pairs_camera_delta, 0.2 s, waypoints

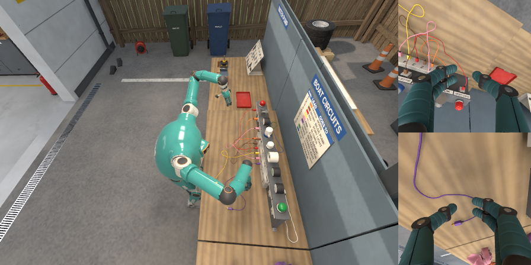R 311 390 1328, 3 77 63, 88 28 -37, 28, tips 0 -23 146, 12 22 146, -12 22 147. L 233 -244 1507, 28 55 79, -28 -74 61, 28, tips 0 23 145, 12 -22 147, -12 -22 146. Base. Camera 2197, -7 -62 -78

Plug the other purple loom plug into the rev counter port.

R: position x=-25 y=+29 z=-18 rotation rx=+1.3 ry=+12.3 rz=+15.4 grip=-1 thumb thumb_x=+0 thumb_y=+0 thumb_z=+0 index index_x=+0 index_y=+0 index_z=+0 middle middle_x=+0 middle_y=+0 middle_z=+0 | L: position x=+0 y=+0 z=+0 rotation rx=+0.0 ry=+0.0 rz=+0.0 grip=+1 thumb thumb_x=+0 thumb_y=+0 thumb_z=+0 index index_x=+0 index_y=-1 index_z=+0 middle middle_x=+0 middle_y=+0 middle_z=+0 | base forward=+0 left=+0 turn_left=+0.0
